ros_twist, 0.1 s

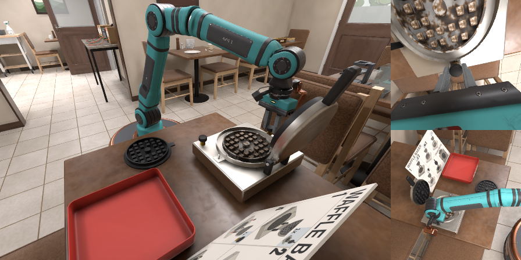R 800 268 852, 0 0 -100, -100 -3 0, 28. Camera 1151 -235 1200, -74 40 -54, 49 87 -2

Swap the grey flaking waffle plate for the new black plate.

twist: {linear: {x: 0.000, y: 0.000, z: 0.000}, angular: {x: 0.01, y: -0.01, z: 2.10}}
gripper: {position: 0.020}
